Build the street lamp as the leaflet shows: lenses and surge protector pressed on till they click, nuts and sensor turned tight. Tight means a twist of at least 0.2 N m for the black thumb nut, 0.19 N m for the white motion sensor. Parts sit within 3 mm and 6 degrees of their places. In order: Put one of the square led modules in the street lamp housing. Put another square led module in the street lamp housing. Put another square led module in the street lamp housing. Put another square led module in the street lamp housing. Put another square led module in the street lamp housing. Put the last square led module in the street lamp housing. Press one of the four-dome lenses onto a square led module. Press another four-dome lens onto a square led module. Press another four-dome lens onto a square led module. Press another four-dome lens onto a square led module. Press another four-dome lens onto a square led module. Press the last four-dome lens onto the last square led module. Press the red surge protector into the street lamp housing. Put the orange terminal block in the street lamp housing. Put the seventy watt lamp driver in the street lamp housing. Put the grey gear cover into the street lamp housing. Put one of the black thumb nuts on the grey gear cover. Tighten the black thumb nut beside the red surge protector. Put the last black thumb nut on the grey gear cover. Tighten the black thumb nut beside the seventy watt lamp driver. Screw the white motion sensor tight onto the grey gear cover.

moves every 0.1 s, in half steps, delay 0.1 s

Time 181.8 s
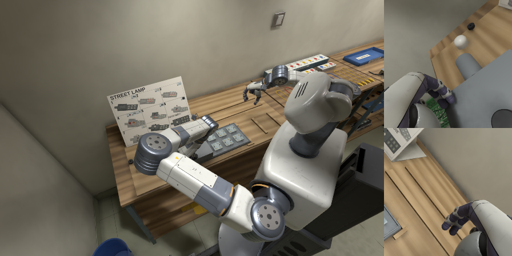C547 R577669460500600500429500570042t515518624i524575626m506575625r490540566l479539560e675640432 L487692383500600500591500542028t510471622i524428626m507428625r490460566l478461559e469612332

L557504509t507507502e522500535
L551502478t502513503
L528502451t496516503
L494502447t491513502
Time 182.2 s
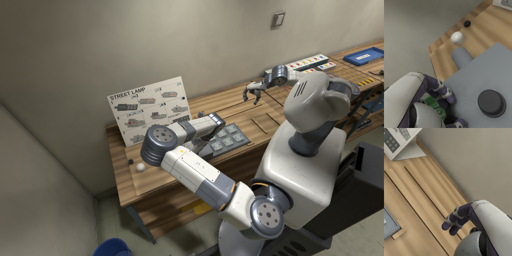C547 R577669460500600500429500570042t515518624i524575626m506575625r490540566l479539560e675641432 L495693382500600500591500542039t524481625i524428626m507428625r490460566l478461559e471611335

L458502461t490503500
L447502492t492497499
L453502525t496492499
L480500548t501490499
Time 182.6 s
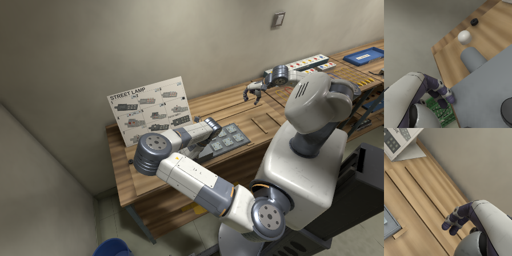C547 R577669460500600500429500570042t515518624i524575626m506575625r490540566l479539560e675641432 L488693378500600500591500542043t506486624i524428626m507428625r490460566l478461559e467611329

L516500554t508492500
L544500541t513498502
L561502513t510507503e522502537
L555502494t505515504e517496524
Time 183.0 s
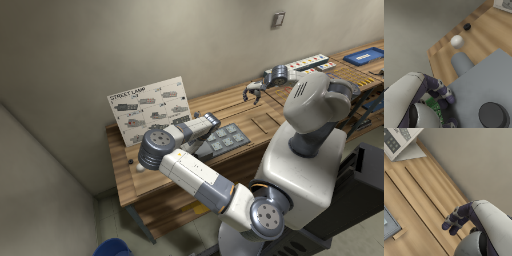C547 R577669460501600500429500570042t515518624i524575626m506575625r490540566l479539560e675641432 L492693385499600500591501542021t521464622i524428626m507428625r490460566l478461559e471612336

L538502488t497519503
L517502490t492515502
Lt494506500
Lt497499500
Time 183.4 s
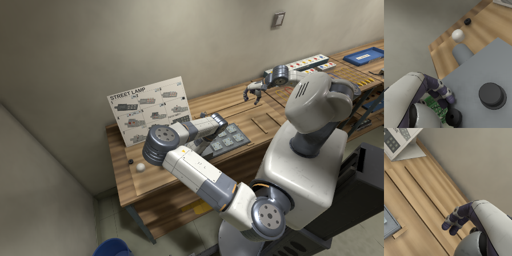C547 R577669460500600500429500570042t515518624i524575626m506575625r490540566l479539560e675641432 L497693383500600500591500542041t517484625i524428626m507428625r490460566l478461559e472612337

Lt498495499
hold
L502500500
L502500500t500499500
